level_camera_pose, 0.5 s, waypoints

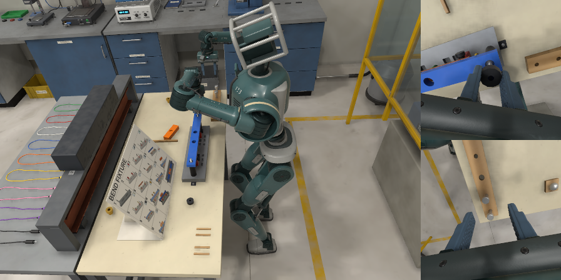R -82 882 1538, 1 100 0, -100 1 6, 54. L -152 940 1276, 0 100 0, 56 0 83, 29. Base. Camera 1099, -6 67 74, 100 9 0
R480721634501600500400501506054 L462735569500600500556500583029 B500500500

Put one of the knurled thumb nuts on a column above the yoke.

L462739569500600500556500583000
